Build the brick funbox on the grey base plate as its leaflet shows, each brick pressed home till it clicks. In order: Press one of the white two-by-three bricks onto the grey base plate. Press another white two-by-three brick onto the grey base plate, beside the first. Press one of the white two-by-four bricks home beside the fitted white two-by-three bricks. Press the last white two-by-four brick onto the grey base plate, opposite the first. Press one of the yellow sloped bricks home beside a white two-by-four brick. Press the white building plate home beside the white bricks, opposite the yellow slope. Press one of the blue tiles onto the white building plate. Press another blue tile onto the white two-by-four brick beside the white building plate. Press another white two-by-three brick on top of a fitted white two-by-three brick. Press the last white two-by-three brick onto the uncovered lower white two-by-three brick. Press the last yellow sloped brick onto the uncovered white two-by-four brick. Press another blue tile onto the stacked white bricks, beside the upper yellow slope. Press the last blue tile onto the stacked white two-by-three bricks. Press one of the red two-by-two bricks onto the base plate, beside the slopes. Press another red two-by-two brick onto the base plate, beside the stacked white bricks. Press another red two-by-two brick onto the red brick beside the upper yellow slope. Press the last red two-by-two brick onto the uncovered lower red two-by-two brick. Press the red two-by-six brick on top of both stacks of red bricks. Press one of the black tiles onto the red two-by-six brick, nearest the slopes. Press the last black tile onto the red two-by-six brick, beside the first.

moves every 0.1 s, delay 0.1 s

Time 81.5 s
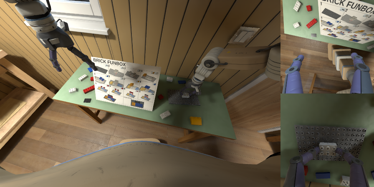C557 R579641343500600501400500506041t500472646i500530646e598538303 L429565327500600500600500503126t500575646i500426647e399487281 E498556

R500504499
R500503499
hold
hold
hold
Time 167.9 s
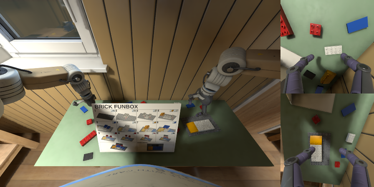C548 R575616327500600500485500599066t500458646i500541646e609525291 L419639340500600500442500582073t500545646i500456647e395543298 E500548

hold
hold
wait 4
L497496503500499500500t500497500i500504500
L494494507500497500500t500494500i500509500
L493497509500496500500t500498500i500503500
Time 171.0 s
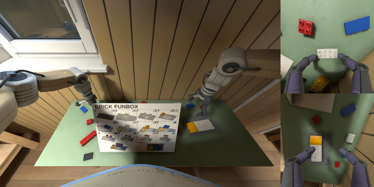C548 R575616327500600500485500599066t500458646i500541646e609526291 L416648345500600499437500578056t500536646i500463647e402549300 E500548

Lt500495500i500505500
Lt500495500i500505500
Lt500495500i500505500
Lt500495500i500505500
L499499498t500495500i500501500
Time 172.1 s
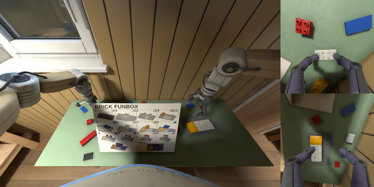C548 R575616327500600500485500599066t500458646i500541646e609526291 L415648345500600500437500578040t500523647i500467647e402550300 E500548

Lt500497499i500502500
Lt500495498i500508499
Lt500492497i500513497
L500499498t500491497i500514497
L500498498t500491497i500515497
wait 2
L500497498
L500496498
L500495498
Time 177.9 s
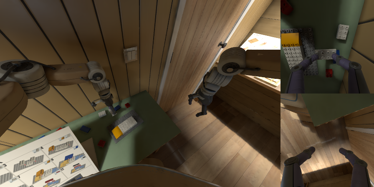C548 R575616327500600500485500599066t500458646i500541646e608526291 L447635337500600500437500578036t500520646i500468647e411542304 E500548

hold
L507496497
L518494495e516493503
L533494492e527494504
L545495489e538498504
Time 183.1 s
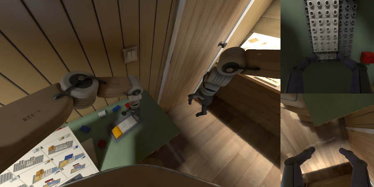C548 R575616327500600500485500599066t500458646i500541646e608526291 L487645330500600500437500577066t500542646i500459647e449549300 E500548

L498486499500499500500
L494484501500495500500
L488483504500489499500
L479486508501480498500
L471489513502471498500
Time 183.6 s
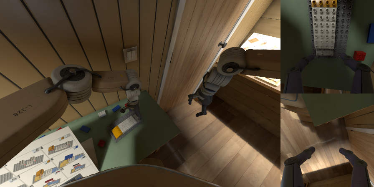C548 R575616327500600500485500599066t500458646i500541646e608526291 L484638331501600501427500569071t500544646i500456647e441545303 E500548

L466492515502465499500
L464495517502459499500
L464498517503456499500
L464499517504454500500
L465500517504455500500
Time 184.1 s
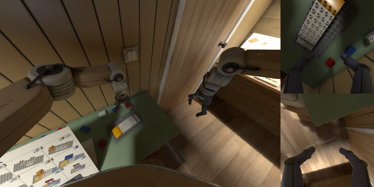C548 R575616327500600500485500599066t500458646i500541646e608526291 L466635341500600507400500502071t500544646i500456647e427547305 E500548

L466502517504458501500
L469504515503461501500
L475505511503467502500
L483506506502477502500
L491507503501485501500
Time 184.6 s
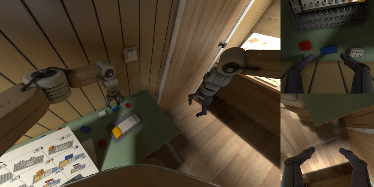C548 R575616327500600500485500599066t500458646i500541646e608526291 L450638350492599510423500436071t500544646i500456647e426551304 E500548

L497503500501493500500
L498500498
hold
hold
L499499498
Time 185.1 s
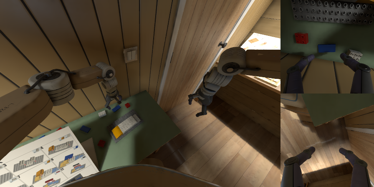C548 R575616327500600500485500599066t500458646i500541646e608526291 L449640351491599510430500429071t500544646i500456647e426551304 E500548

hold
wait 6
L500506497t500495500i500505500
L500514497501500501500
L500517497t500495500i500505500
L500515498t500495500i500505500
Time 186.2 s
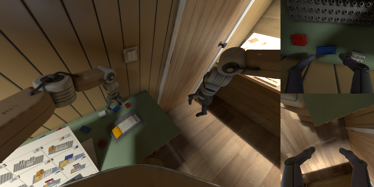C548 R575616327500600500485500599066t500458646i500541646e608526291 L449645350489599510429500429062t500540646i500460647e429555303 E500548

L499511498t500495500i500505500
L499507498t500495500i500505500
Lt500495500i500505500
Lt500495500i500505500
Lt500495500i500505500
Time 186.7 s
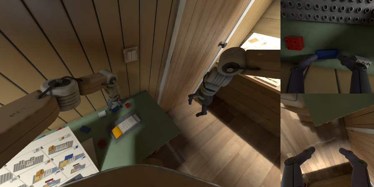C548 R575616327500600500485500599066t500458646i500541646e608526291 L449649350490599510429500429049t500532646i500467647e431557302 E500548

Lt500495500i500505500
Lt500495500i500505500
Lt500498499i500502499
Lt500495498i500507498
Lt500492498i500513497
Lt500490497i500515496
Lt500490498
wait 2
L498494497
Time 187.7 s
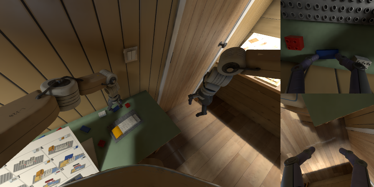C548 R575616327500600500485500599066t500458646i500541646e608526291 L449649350490599510429500429044t500530646i500469647e431557302 E500548

L498489497
L499484498
L500480497500501500500e498487504
L503479495499505500500e496485502
L509482492499511500500e496487501
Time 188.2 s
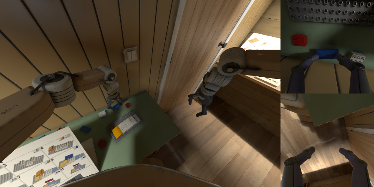C548 R575616327500600500485500599066t500458646i500541646e608526291 L450641350490599511427500431044t500530646i500469647e427552304 E500548

L518485487500520500500e497491502
L526489482500528500500
L532492479499536500500
L533495479499540500500
L534497478499544500500
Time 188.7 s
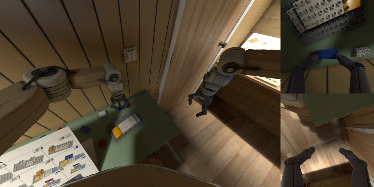C548 R575616327500600500485500599066t500458646i500541646e608526291 L465636341497599514402499481044t500530646i500469647e426547305 E500548

L533499478499546500500
L533500479500544499500
L533501480500543499500
L529503482499539500500e517495498
L523504485500533500500
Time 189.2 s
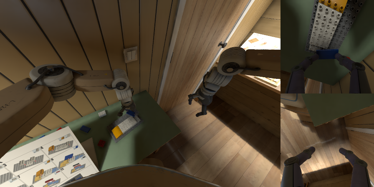C548 R575616327500600500485500599066t500458646i500541646e608526291 L484637331507599511419499559044t500530646i500469647e433546304 E500548

L515505490500523500500
L508505493500515499500
L502503497500507499500
hold
hold
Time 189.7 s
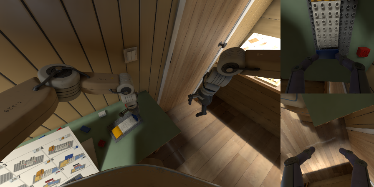C548 R575616327500600500485500599066t500458646i500541646e608526291 L488640328510599509437500577044t500530646i500469647e436546304 E500548

hold
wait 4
L499503500
L499508501
L499509499
L498507498
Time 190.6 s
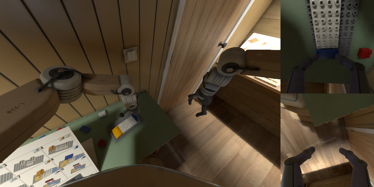C548 R575616327500600500485500599066t500458646i500541646e608526291 L488643329510599509436500577044t500530646i500469647e437548304 E500548

L498505498
L498503499
hold
hold
hold
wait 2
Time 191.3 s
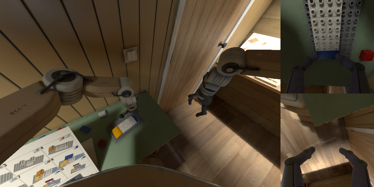C548 R575616327500600500485500599066t500458646i500541646e608526291 L488645329511599509436500577044t500530646i500469647e437550303 E500548

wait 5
L498499499
L498499498
hold
L498500498
L499502498
L499505499
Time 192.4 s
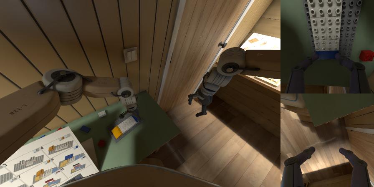C548 R575616327500600500485500599066t500458646i500541646e608526291 L488645329511599509436500577044t500530646i500469647e436550303 E500548

L499507499
L499509499
L499511499501500501500
L499510499502500502500
L499510499499500500500
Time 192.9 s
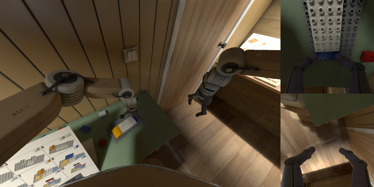C548 R575616328500600500485500599066t500458646i500541646e608526292 L488647329510599511436498577045t500530646i500468645e438551304 E500548

L498508499496500498500
L498503499498500499500
L499498498501500500500
L499497497502500501500
hold
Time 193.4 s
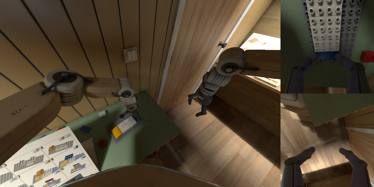C548 R575616327500600500485500599066t500458646i500541646e608526291 L488646329510599509436500577044t500529646i500468646e437551303 E500548

hold
hold
hold
L499499499
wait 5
L499501499
L499504499
L499507499
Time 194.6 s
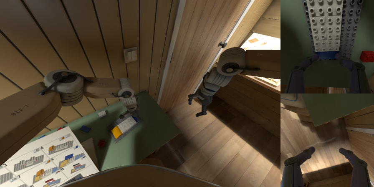C548 R575616327500600500485500599066t500458646i500541646e608526291 L488646329510599509436499577044t500530646i500469646e437551303 E500548

L499510499
L499511499
L499512499
L499512499501499501500
L500512499503499502500
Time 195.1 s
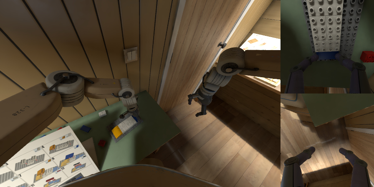C548 R575617328500600500485500599066t500458646i500541646e608526292 L488647330510599510437499577045t500530646i500468645e438551304 E500548

hold
hold
L498512500497500499500
L498512500495501497500
L499499500500500500500
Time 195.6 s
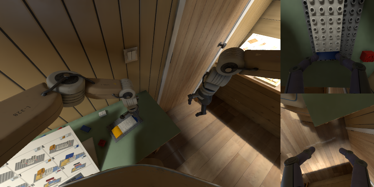C548 R575617328500600500485500599066t500458646i500541646e608526293 L488647330510599509437500577045t500529645i500468644e437551304 E500548

hold
hold
hold
hold
hold
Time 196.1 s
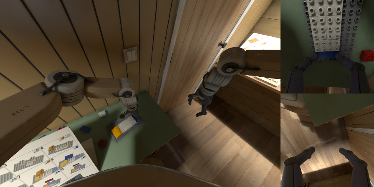C548 R575616327500600500485500599066t500458646i500541646e608526291 L488646329510599510437499577044t500530646i500469646e437551303 E500548

L499502498
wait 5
L499504498
L499507498
R499499499 L499510498
L498513499
L498514499
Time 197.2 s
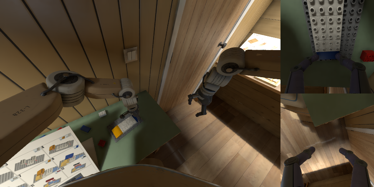C548 R575617328500600500485500599066t500458646i500541646e608526292 L488647330510599510437499577045t500530646i500469645e438552304 E500548

L499499500500500500500
hold
hold
hold
hold
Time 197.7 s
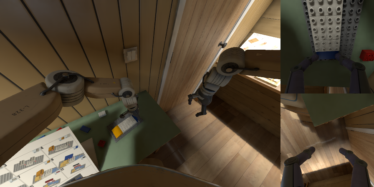C548 R575617327500600500485500599066t500458646i500541646e608526291 L488646329510599510437499577044t500530646i500469646e437551303 E500548

hold
L499499498t500493498i500511498
Lt500503499i500500501
L499498498t500512500i500490501
L498494498t500514500i500487501
L499490499i500485500
L499487499t500505500i500493500
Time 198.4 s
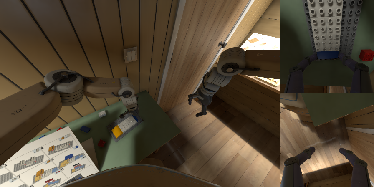C548 R575616327500600500485500599066t500458646i500541646e608526291 L488644329510599510437499577067t500543646i500459647e437550303 E500548

L497485498
L487483496500499500500
L475481494499497500500
L460484490499495501500
L448490487498493502500
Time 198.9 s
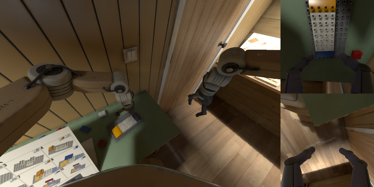C548 R575616327500600500485500599066t500458646i500541646e608526291 L480636328510599510434499575072t500544646i500456647e429546305 E500548

L443494486497490502500
L441497486497489502500e451494492
L441499486497488502500
L441499485496487502500
L441499486496486502500
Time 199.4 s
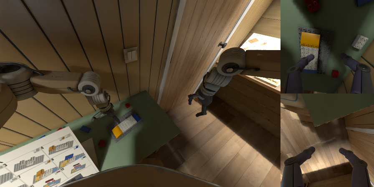C548 R575617327500600500485500599066t500458646i500541646e608526291 L447635320504600507419499559072t500544646i500456647e398542300 E500548

L442500486497487502500
L441500486497487502500
L442501486496488501500
L444504487497490501500e467496473
L449507488498492501500
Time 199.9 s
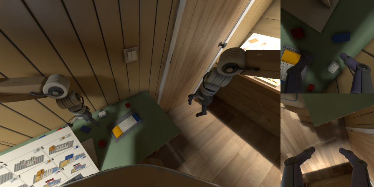C548 R575616327500600500485500599066t500458646i500541646e609526291 L416636313501600502408500539072t500544646i500456647e376541285 E500548

L462510490498494501500
L478511493499496501500
L491506497
L498501499500499501500
hold
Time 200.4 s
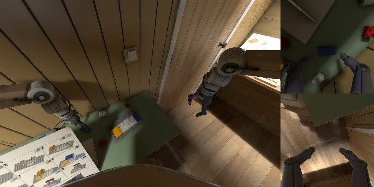C548 R575616327500600500485500599066t500458646i500541646e609526291 L404640310500600500405500533072t500544646i500456647e370543279 E500548

L501499499500500500500
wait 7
L501499499
hold
L501498499
hold
hold
hold
hold
hold
L501506500t500495500i500505500
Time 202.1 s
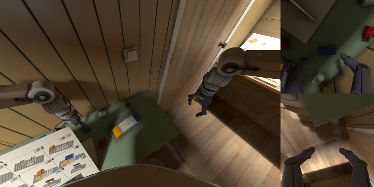C548 R575616327500600500485500599066t500458646i500541646e609526291 L405640310500600500405500533072t500544646i500456647e370543279 E500548

L501514500500501500500
L501516500t500495500i500505500
L501514500t500495500i500505500
L500511500t500495500i500505500
L500507499t500495500i500505500
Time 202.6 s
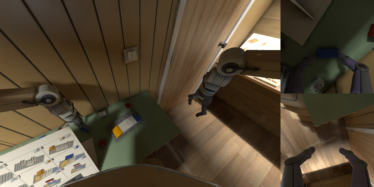C548 R575616327500600500485500599066t500458646i500541646e609526291 L405648311500600500406500533059t500538646i500462647e372547281 E500548

L501502499t500495500i500505500
Lt500495500i500505500
Lt500495500i500505500
Lt500495500i500505500
Lt500495500i500505500
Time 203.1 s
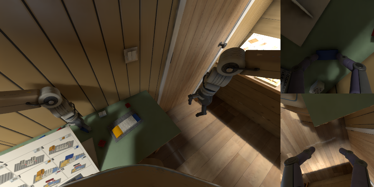C548 R575616327500600500485500599066t500458646i500541646e609526291 L405649311500600500406500533046t500530646i500468647e372548281 E500548

Lt500498500i500502500
Lt500496499i500506499
Lt500493498i500511497
Lt500490497i500515496
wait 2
L500495499
L500490499
L500483499
L502479499
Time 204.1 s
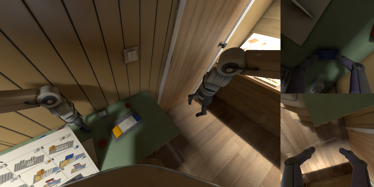C548 R575616327500600500485500599066t500458646i500541646e609526291 L405647311500600500406500533044t500529646i500469647e371546280 E500548

L513478501500502500500
L527479504500504500500
L544484507499506501500
L555490509499509501500e540495535
L561494510500512500500
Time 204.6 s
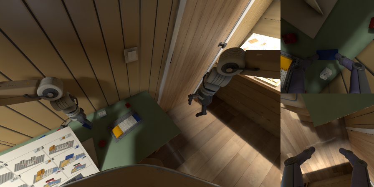C548 R575616327500600500485500599066t500458646i500541646e609526291 L419637314500600500408500540044t500529646i500469647e382542291 E500548

L562496509500513500500
L561498508500514500500
L561498509500515499500
L560499510500514499500
L560499510500514499500
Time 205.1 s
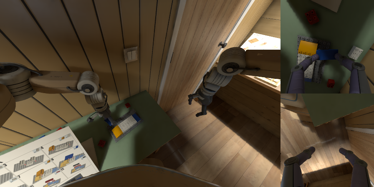C548 R575616327500600500485500599066t500458646i500541646e608526291 L453636319500600499422500563044t500529646i500469647e411543304 E500548

L559500509501512500500
L554502508501510500500e560500500
L541504506501508499500
L526504504501505499500
L512503501
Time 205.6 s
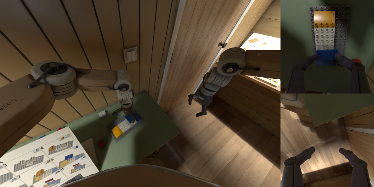C548 R575617327500600500485500599066t500458646i500541646e608526291 L480638324500600499436501576044t500529646i500469647e438545304 E500548

hold
hold
hold
L499499499501500500500
hold
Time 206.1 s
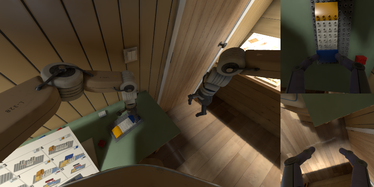C548 R575617327500600500485500599066t500458646i500541646e608526291 L482638325500600499436500577044t500529646i500469647e439545304 E500548

hold
hold
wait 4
L497499498
hold
hold
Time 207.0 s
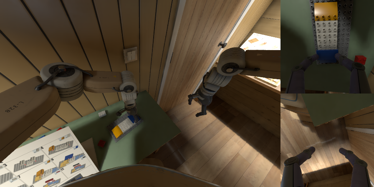C548 R575617327500600500485500599066t500458646i500541646e608526291 L482639324500600500436500577044t500529646i500469647e439545304 E500548

hold
hold
hold
L498498499
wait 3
L499500499
L499501499
L499503498
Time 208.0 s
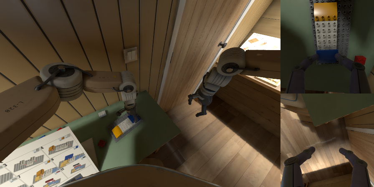C548 R575617327500600500485500599066t500458646i500541646e608526291 L482639325500600500436500577044t500529646i500469647e439545304 E500548

L498505498
L498505498
L499503499
L499501499
hold
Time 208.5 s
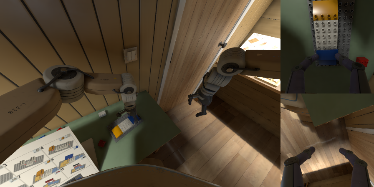C548 R575617327500600500485500599066t500458646i500541646e608526291 L482642325500600500436500577044t500529646i500469647e439547303 E500548

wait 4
L500499498
hold
L500499498
L500500498
L499502498
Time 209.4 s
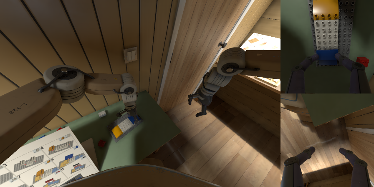C548 R575617327500600500485500599066t500458646i500541646e608526291 L482642324500600500436500577044t500529646i500469647e439547303 E500548

L499505499
L499507499
L499509499
L499511499501500501500
L499510498502500501500
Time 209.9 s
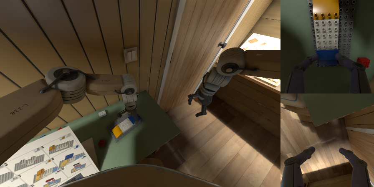C548 R575617327500600500485500599066t500458646i500541646e608526292 L482643325500600500436500577044t500529646i500469646e440548304 E500548

L498510499499500499500
L498509499497500497500
L498504499498500498500
L499499498501500501500
L499498498
